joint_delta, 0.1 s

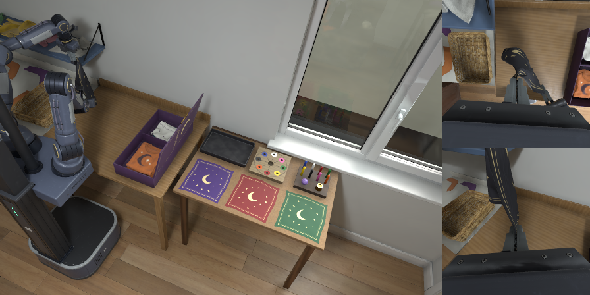R joints -58 24 -34 138 -10 -27 -1, 427 -6 305, 71 47 -53, 56 -83 1, 2. L joints -30 31 -3 57 -23 97 23, 515 105 506, 12 7 -99, -2 -100 -7, 2. Torso joints 571. Base. Camera -639 -1207 1564, 64 21 -74, 39 -92 7

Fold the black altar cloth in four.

R499395493480457683481498 L500480512536491486444498 B500500500
